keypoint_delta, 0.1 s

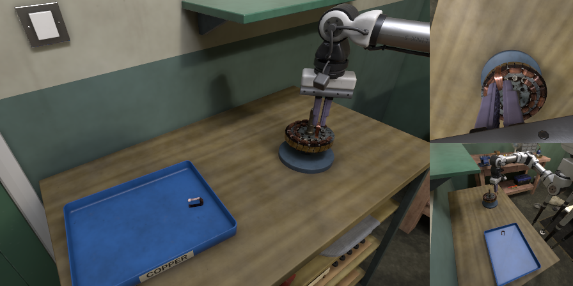R 241 362 590, 0 100 -1, -96 0 28, 7. Base. Camera 522, -3 58 81, 100 5 0

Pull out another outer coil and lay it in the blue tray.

R450503488492500502505500498 B500500500
